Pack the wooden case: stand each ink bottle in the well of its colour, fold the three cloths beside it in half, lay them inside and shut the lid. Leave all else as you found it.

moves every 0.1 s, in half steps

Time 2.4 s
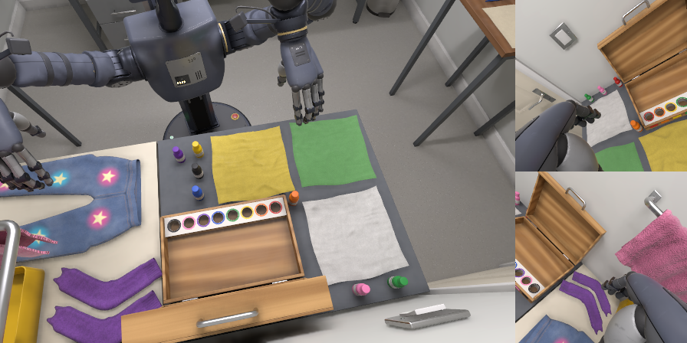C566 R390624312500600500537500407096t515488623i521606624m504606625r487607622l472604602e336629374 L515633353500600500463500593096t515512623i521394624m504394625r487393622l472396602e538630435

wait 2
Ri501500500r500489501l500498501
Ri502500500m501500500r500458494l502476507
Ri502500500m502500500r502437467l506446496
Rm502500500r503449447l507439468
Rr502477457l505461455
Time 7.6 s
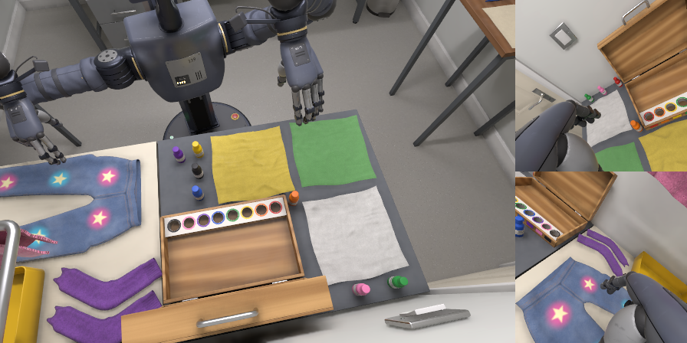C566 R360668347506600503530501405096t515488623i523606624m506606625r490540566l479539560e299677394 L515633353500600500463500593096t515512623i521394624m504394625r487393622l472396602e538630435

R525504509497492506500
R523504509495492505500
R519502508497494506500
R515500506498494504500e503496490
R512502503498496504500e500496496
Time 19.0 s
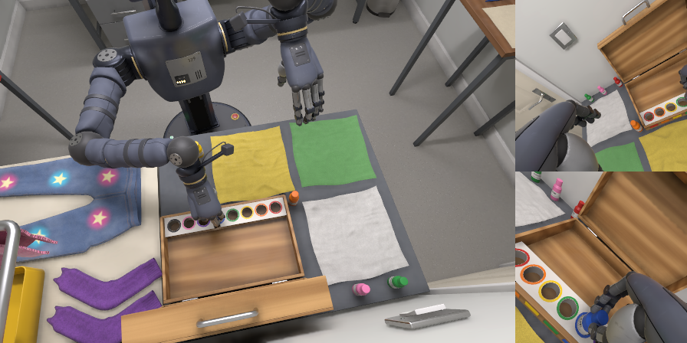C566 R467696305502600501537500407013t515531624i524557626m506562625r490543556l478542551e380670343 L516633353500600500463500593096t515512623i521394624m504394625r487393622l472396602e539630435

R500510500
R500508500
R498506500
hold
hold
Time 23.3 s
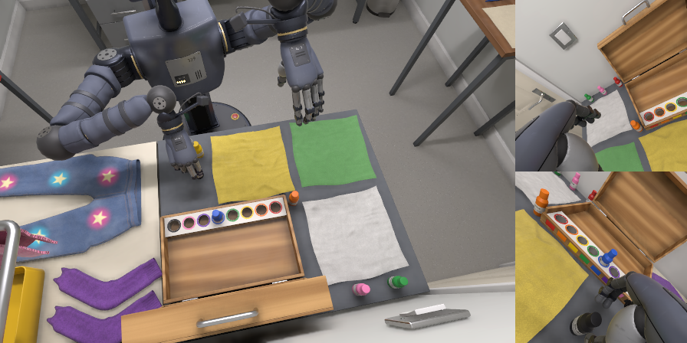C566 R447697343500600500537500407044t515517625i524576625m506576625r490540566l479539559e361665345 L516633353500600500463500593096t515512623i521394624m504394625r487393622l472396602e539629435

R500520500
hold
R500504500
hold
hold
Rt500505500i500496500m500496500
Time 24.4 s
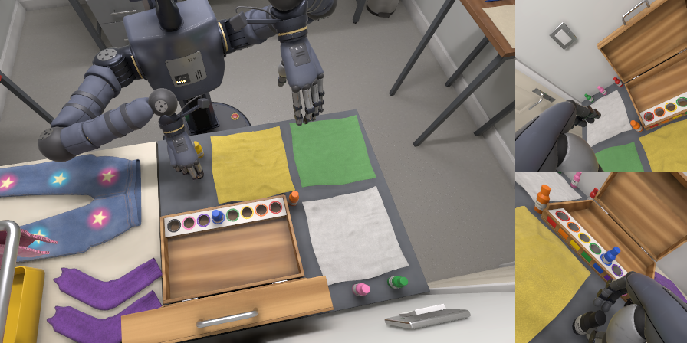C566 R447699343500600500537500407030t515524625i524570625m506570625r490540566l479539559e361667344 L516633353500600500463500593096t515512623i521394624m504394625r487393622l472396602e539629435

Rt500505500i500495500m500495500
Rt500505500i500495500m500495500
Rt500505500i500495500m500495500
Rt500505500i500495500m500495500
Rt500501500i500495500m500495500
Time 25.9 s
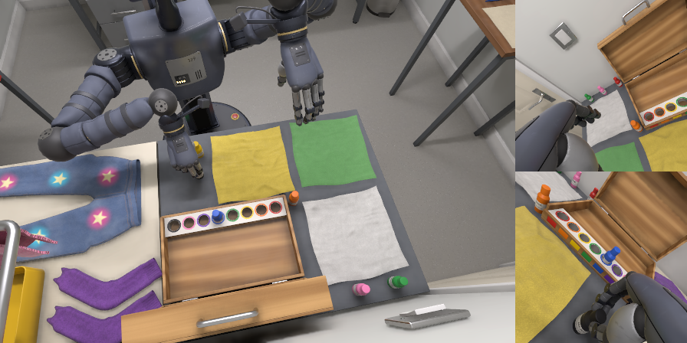C566 R447699343500600500537500407013t515533624i523561626m507562625r490540560l479539554e361667344 L516633353500600500463500593096t515512623i521394624m504394625r487393622l472396602e539629435

R500478500
R500464500r500501498l500501498
R498452498
R497450490
R494458479r499501499l500501499
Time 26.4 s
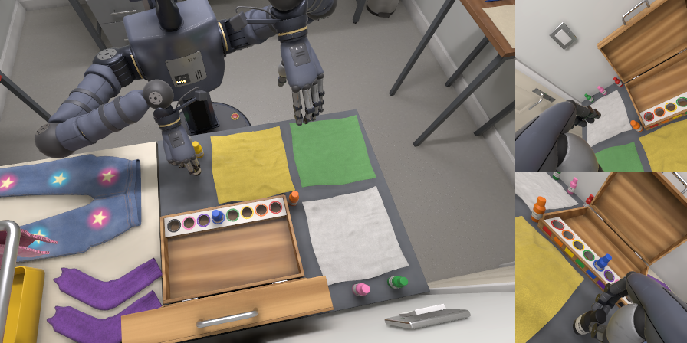C566 R447691342500600500537500407013t515533624i523561626m507562625r490541557l479540551e362663345 L516633353500600500463500593096t515512623i521394624m504394625r487393622l472396602e539629435

R488472462
R484484450
R481494441m499492497r500502499l500501500e473504505
R481500437e475504505
R480500435
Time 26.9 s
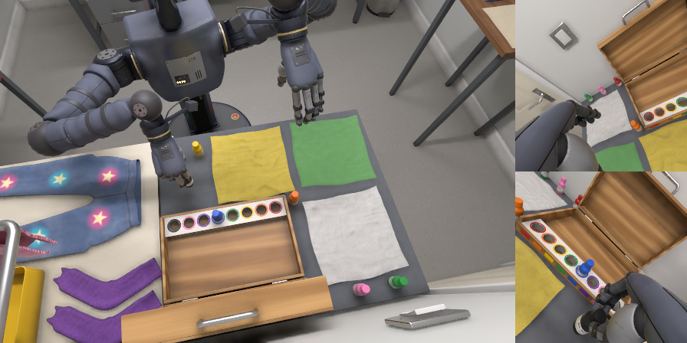C566 R443685328500600500537500407013t515533624i523561626m506561625r490543556l478542551e356663346 L516633353500600500463500593096t515512623i521394624m504394625r487393622l472396602e539630435

R480500435
R480500435
R481500437
R481500437
R481500437
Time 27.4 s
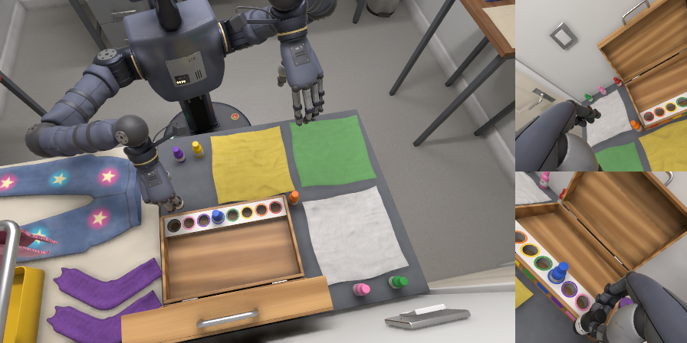C566 R437685311500600500537500407013t515533624i523561626m506561625r490543556l478542551e353665347 L516633353500600500463500593096t515512623i521394624m504394625r487393622l472396602e539630435

R481500441
R484504448
R488514464
R494522481
R497520494
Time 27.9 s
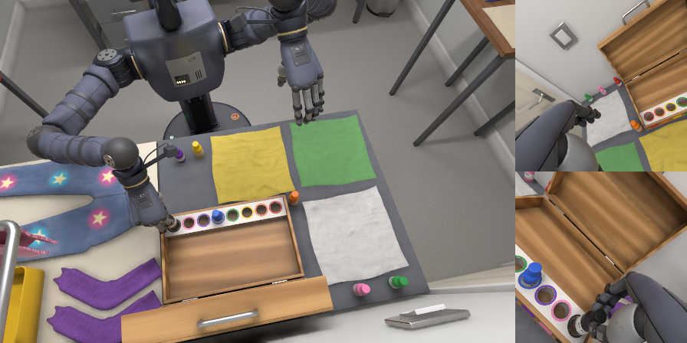C566 R434688299500600500537500407013t515533624i523561626m506561625r490543556l478542551e352668346 L516633353500600500463500593096t515512623i521394624m504394625r487393622l472396602e539630435

R500516500
hold
hold
hold
hold
R500500500500500498500
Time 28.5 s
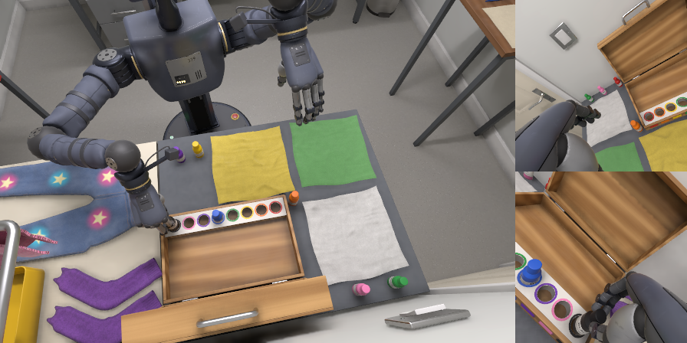C566 R434690299500600500537500407013t515533624i523561626m506561625r490543556l478542551e352669346 L516633353500600500463500593096t515512623i521394624m504394625r487393622l472396602e539630435

R498500500499500494500
R498502500
R498504500
R500508500
R500512500t501513496i499492497
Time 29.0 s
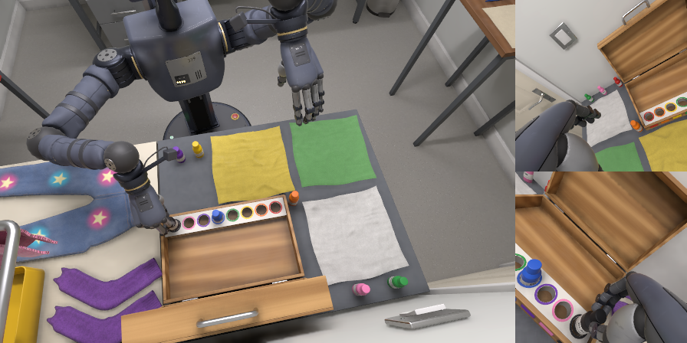C566 R433692299503600499537498407013t515533624i523561626m506561625r490543556l478542551e350670347 L516633353500600500463500593096t515512623i521394624m504394625r487393622l472396602e539630435

R500512502e496500502
R500512502e496498502
R500512500
R500516500
R500514500
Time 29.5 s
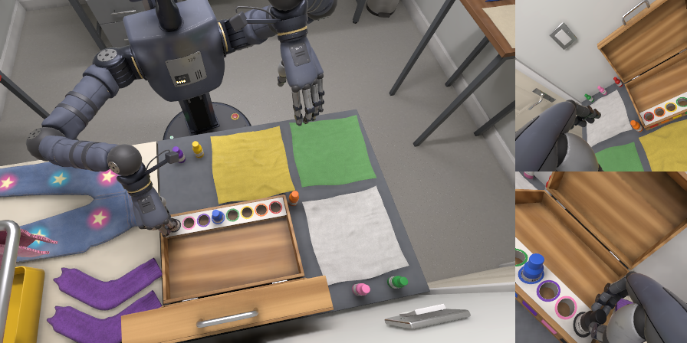C566 R433695299503600499537498407013t515533624i524560625m506561625r490543556l478542551e349671347 L515633353500600500463500593096t515512623i521394624m504394625r487393622l472396602e539629435

R500510500
R500508500
hold
R500502500
hold
hold
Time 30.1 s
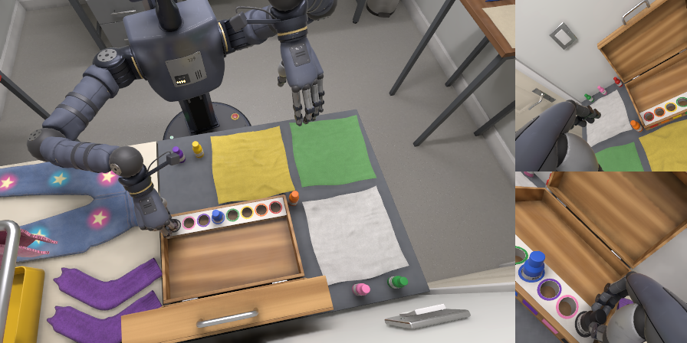C566 R434697299503600499537498407013t515533624i524560625m506561625r490543556l478542551e349672347 L516633353500600500463500593096t515512623i521394624m504394625r487393622l472396602e539629435

hold
Rt500507498i499496499m500496499
Rt500501500i500499500m500499500
Rt500499500i500502500m500502500
Rt500498500i500503500m500503500
Rt500497500i500504500m500504500
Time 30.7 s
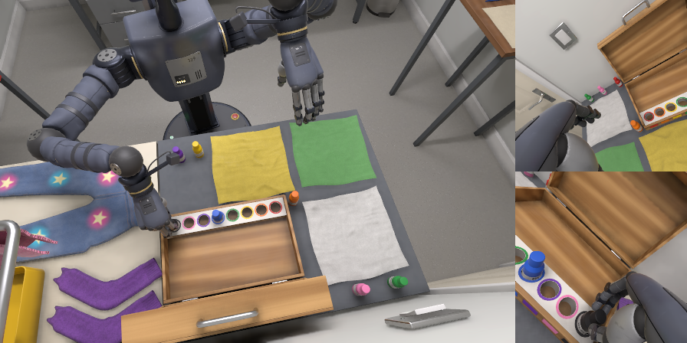C566 R434697299503600499537498407017t514531625i524562626m506563626r490543556l478542551e349672347 L516633353500600500463500593096t515512623i521394624m504394625r487393622l472396602e539629435

Rt500492500i500508500m500508500r500499502l500499501
Rt500487500i500513500m500512500r500496503l501498505
Rr500499505l500499503
Rt501494500r500499503l501498506
Rr500501505
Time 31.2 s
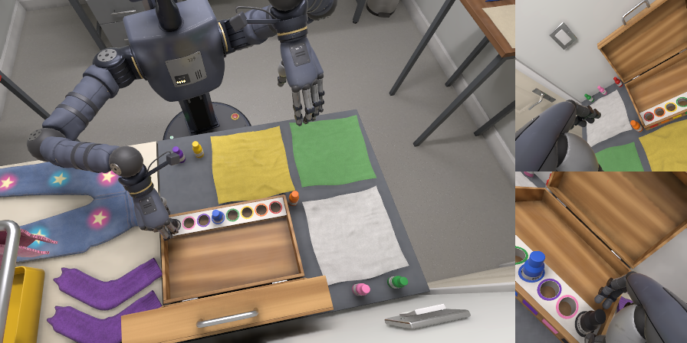C566 R434697299503600499537498407043t515518625i524576626m506576626r490541560l478540555e349672347 L516633353500600500463500593096t515512623i521394624m504394625r487393622l472396602e539629435

hold
Rr500501503l500500502
Rr500500502
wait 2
R500490500r500499501
R500478502
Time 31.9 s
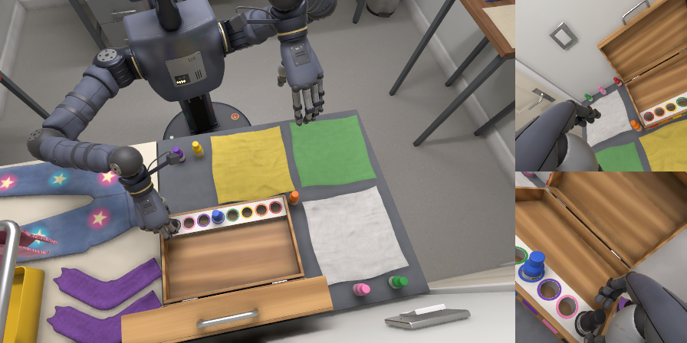C566 R433696299503600499537498407044t515517625i524576626m506576626r490541565l478539559e349672347 L515633353500600500463500593096t515512623i521394624m504394625r487393622l472396602e539629435

R500464502
R499454506
R500454520
R500464534
R496478552
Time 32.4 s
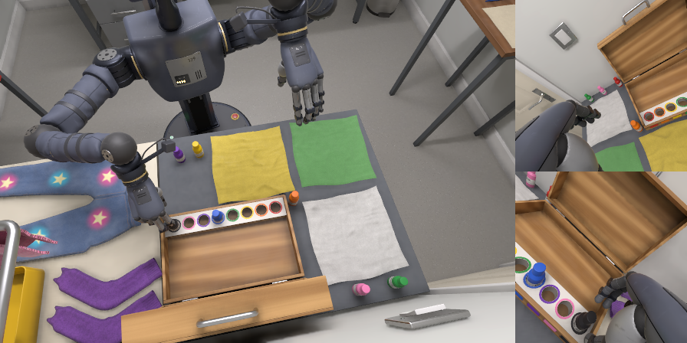C566 R433686303503600499537498407044t515517625i524576626m506576626r490540566l478539559e350668347 L516633353500600500463500593096t515512623i521394624m504394625r487393622l472396602e539629435

R494492566
R495498572502500502500e483488508
R495498574
R497498574
R497500574
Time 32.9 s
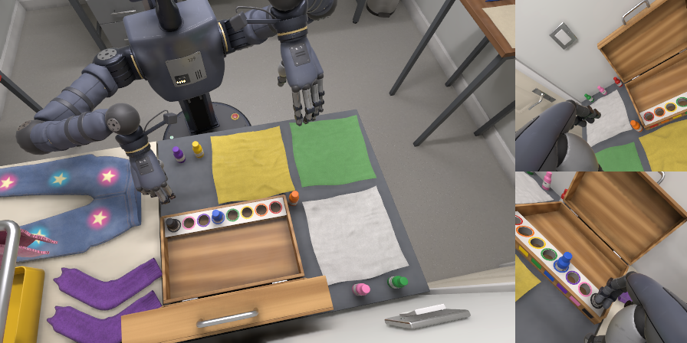C566 R432685322502600499536499407044t515517625i524576626m506576626r490540566l478539559e346665349 L516633353500600500463500593096t515512623i521394624m504394625r487393622l472396602e539630435

R495500572
R495500574502500502500
R497500574
R497500574e506482503
R495500572e506480503
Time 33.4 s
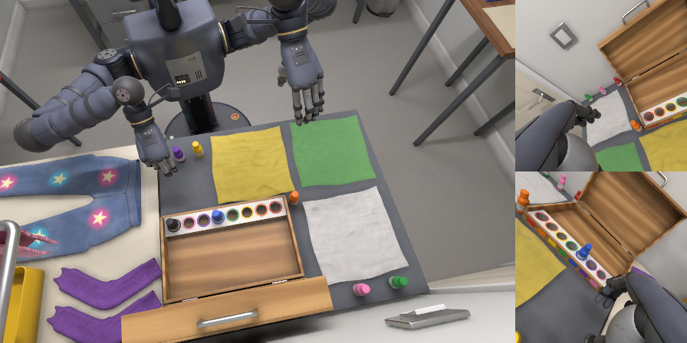C566 R431685342501600499536499407044t515517625i524576626m506576626r490540566l478539559e346663350 L516633353500600500463500593096t515512623i521394624m504394625r487393622l472396602e539630435

R496500570502498502500e507470505
R497504562e505464509
R498512552e505474507
R498520532
R500526514
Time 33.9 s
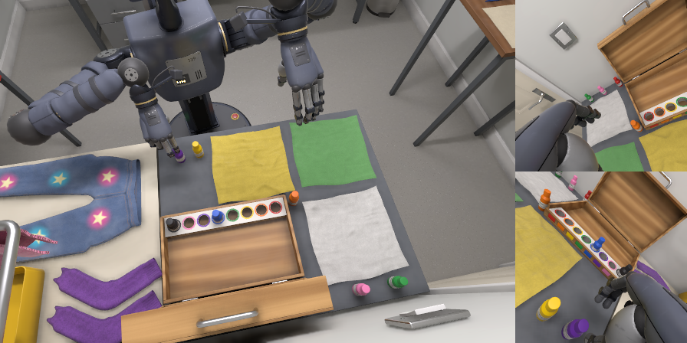C566 R430687357500600500537500407044t515517625i524576626m506576626r490540566l478539559e347657351 L516633354500600500463500593096t515512623i521394624m504394625r487393622l472396602e539630435

R500526504
R500518502
R500508500
hold
hold
hold
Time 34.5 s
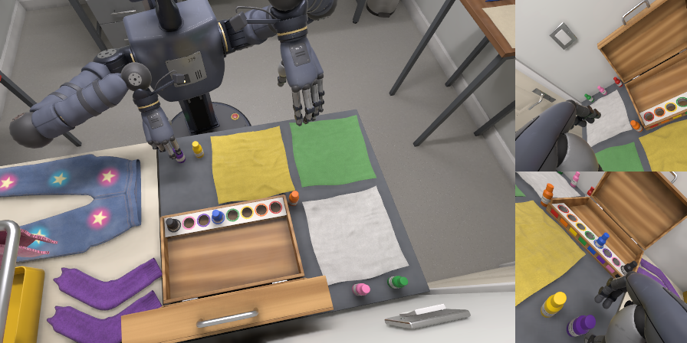C566 R430691358500600500537500407044t515517625i524576626m506576626r490540566l478539559e347659350 L515633353500600500463500593096t515512623i521394624m504394625r487393622l472396602e539630435

R500506500
R500514502
R500518502
R500520500
R500520500
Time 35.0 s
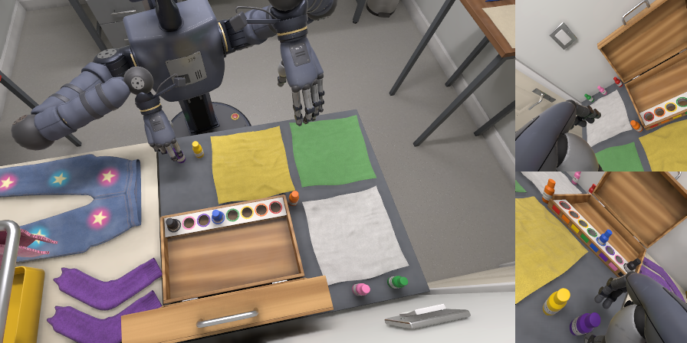C566 R430696358500600500537500407044t515517625i524576626m506576626r490540566l478539559e347660350 L515633353500600500463500593096t515512623i521394624m504394625r487393622l472396602e539630435

R500520500
R500518500
R500512500
R500506500
hold
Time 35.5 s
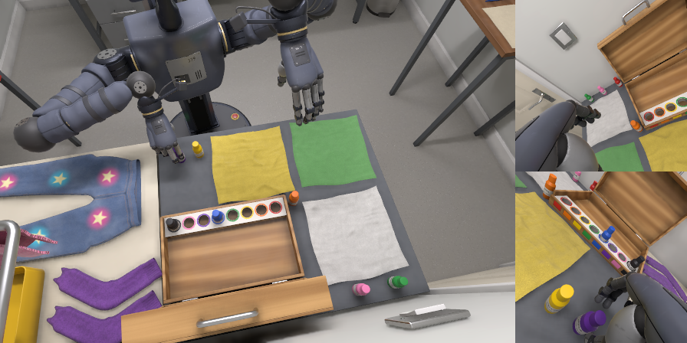C566 R430699358500600500537500407044t515517625i524576626m506576626r490540566l478539559e347663349 L516633353500600500463500593096t515512623i521394624m504394625r487393622l472396602e539630435

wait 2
Rt500506500i500494500m501494500
hold
Rt500506500i500494500m500494500
Rt500505500i500494500m500494500
Rt500505500i500494500m500494500
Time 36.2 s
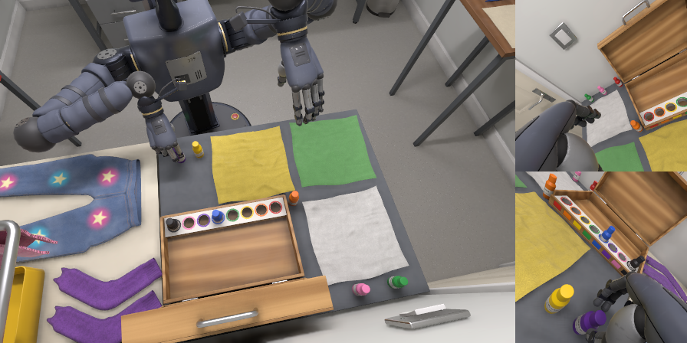C566 R430699358500600500537500407031t515523625i524570626m506570626r490540566l478539559e347663349 L516633353500600500463500593096t515512623i521394624m504394625r487393622l472396602e539630435

Rt500505500i500494500m500494500
Rt500506500i500494500m500494500
Rt500506500i500494500m500494500
Rt499506500i500494500m500494500
Rt499501499i500494499m500499499
